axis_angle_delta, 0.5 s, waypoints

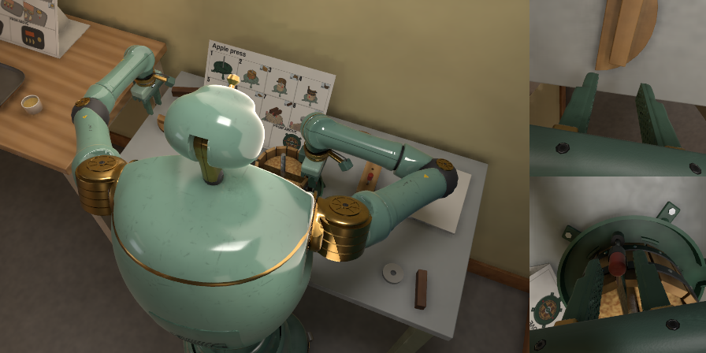R 350 -167 936, 0 -2 -100, -98 19 0, 30. L 585 408 848, -1 1 -100, -97 25 1, 38. Base. Camera -357 -201 2015, 53 13 -84, 21 -98 -2

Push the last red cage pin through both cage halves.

right position: 2.7 -4.2 7.6; rotation: 0.98 0.08 -0.18 0.2
left position: 0.0 0.0 0.0
